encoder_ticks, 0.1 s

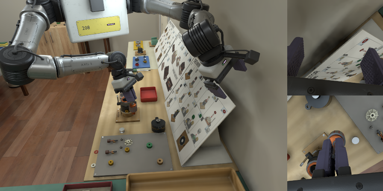R joints 72 20 -101 115 49 -72 -117, 408 30 965, 26 23 -94, 64 -77 -1, 6. L joints 83 18 -82 56 46 -107 -139, 702 253 1131, 11 60 -79, 21 -79 -57, 94. Torso joints 522. Base. Camera 1088 -167 1415, -79 30 -53, 38 92 -5
2870,2270,897,3360,2610,1227,717,6,2998,2253,1119,2682,2573,827,470,94,522,0,0,2048

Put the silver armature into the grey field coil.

2893,2265,914,3460,2624,1154,790,0,2998,2253,1119,2681,2573,827,470,94,522,0,0,2048
